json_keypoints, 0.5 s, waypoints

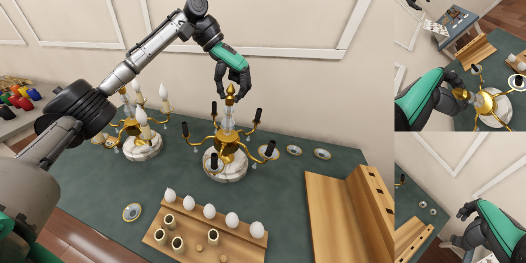R 541 -329 466, 1 0 -100, 98 20 1, 41, tips 15 19 124, 23 75 125, 6 75 125, -10 40 66, -22 39 60. L 562 119 304, 0 1 -100, -4 100 1, 24, tips 15 -27 124, 24 -67 126, 7 -66 125, -9 -41 57, -22 -41 52. Base. Head 23 32. Camera 149 35 521, 69 33 -64, 38 -92 -6
{"right": {"points": [539.9, -328.9, 586.2, 510.7, -335.4, 466.0, 570.8, -323.1, 466.4], "thumb": [15.3, 18.6, 124.5], "index": [23.4, 74.9, 125.5], "middle": [6.3, 74.9, 125.3], "ring": [-10.0, 40.2, 66.2], "little": [-21.6, 38.6, 59.7]}, "left": {"points": [562.6, 117.8, 424.3, 561.3, 140.8, 304.5, 563.0, 96.7, 304.1], "thumb": [14.9, -27.0, 124.5], "index": [24.0, -66.6, 125.8], "middle": [6.6, -65.6, 125.3], "ring": [-9.5, -41.1, 56.8], "little": [-21.9, -41.0, 51.9]}, "base": [0.0, 0.0, 0.000], "head": [0.399, 0.556]}

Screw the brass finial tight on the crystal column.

{"right": {"points": [540.2, -329.3, 586.1, 511.0, -335.8, 465.8, 571.2, -323.4, 466.3], "thumb": [15.2, 18.7, 124.5], "index": [23.4, 75.3, 125.4], "ring": [-10.0, 40.3, 66.4], "little": [-21.4, 38.6, 59.7]}, "left": {"points": [561.2, 120.4, 423.6, 539.0, 131.8, 303.6, 582.5, 108.2, 303.6], "thumb": [15.6, -24.5, 124.5], "index": [24.0, -69.6, 125.8], "middle": [6.6, -68.6, 125.2], "ring": [-9.5, -40.0, 60.6], "little": [-22.0, -41.0, 53.9]}, "base": [0.1, 0.0, 0.000]}
